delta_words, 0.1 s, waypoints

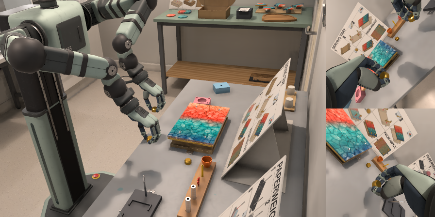R -84 588 846, -1 100 0, 92 0 -39, 16, tips 13 26 104, 18 54 105, 3 54 105, -10 49 102. L -75 588 1039, -1 100 0, -92 -1 40, 16, tips 13 -25 104, 18 -54 105, 3 -54 105, -10 -48 102. Base. Camera 700, -3 49 87, 100 7 0

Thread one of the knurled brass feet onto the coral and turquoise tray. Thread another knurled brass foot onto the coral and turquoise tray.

R left 11 up 5 away 27 tipaway 0 close 15t502519493i499488496m500493497r500501500 L right 6 up 6 away 25 tipleft 1 close 15t502481493i499513496m501508497r500499500 B500500500
